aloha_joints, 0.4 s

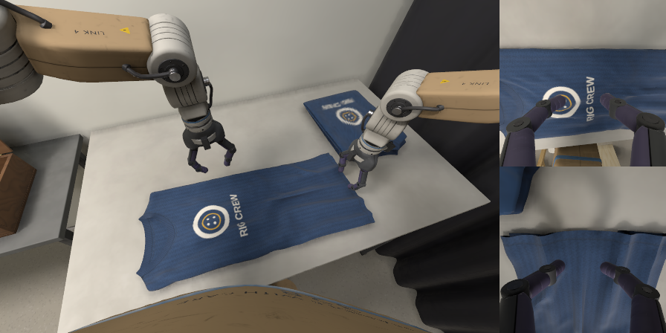R joints 93 30 -123 79 -58 7 -52, 445 -304 63, 2 1 -100, -97 -23 -2, 45, tips 0 -31 146, 0 31 147. L joints 102 6 -111 80 -67 17 -87, 421 91 159, -3 -10 -99, 30 -95 9, 44, tips 0 31 146, 0 -30 147. Torso joints 556. Base. Head 0 54. Camera 93 -1 615, 58 0 -82, 0 -100 0
[1.774, 0.113, -1.938, 1.405, -1.167, 0.292, -1.517, 0.35, 0.000, 0.031, 0.146, 0.000, -0.030, 0.147, 1.629, 0.524, -2.140, 1.384, -1.020, 0.124, -0.911, 0.36, 0.000, -0.031, 0.146, 0.000, 0.031, 0.147, 0.556, 0.000, 0.000, 0.000, -0.001, 0.948]

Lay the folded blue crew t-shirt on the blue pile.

[1.757, 0.070, -1.955, 1.358, -1.164, 0.294, -1.527, 0.36, 0.000, 0.031, 0.146, 0.000, -0.031, 0.147, 1.628, 0.536, -2.023, 1.604, -1.096, -0.007, -0.499, 0.36, 0.000, -0.031, 0.146, 0.000, 0.030, 0.146, 0.556, 0.000, 0.000, 0.000, -0.001, 0.948]
